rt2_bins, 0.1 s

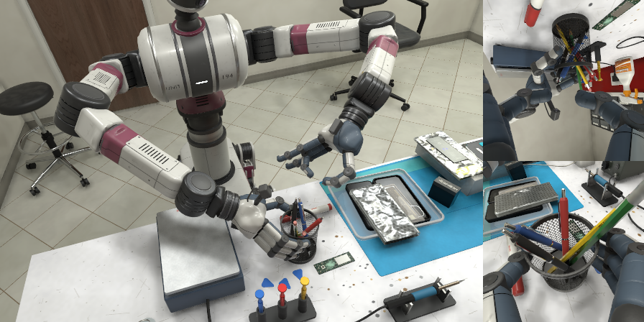R 735 98 73, 32 82 -47, 93 -36 0, 74, tips 0 -48 145, 23 43 147, 0 44 147, -23 44 147. L 673 168 142, 44 -71 -55, 89 44 13, 26, tips 0 23 129, 23 -99 133, 0 -21 131, -23 -99 133. Camera 1143 -87 670, -74 15 -66, 26 96 -8

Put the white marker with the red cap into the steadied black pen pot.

0 128 128 128 128 128 128 136 128 128 128 128 128 128 128 128 128 128 128 128 127 132 123 139 134 121 201 128 128 128 128 128 128 128 128 128 128 128 128
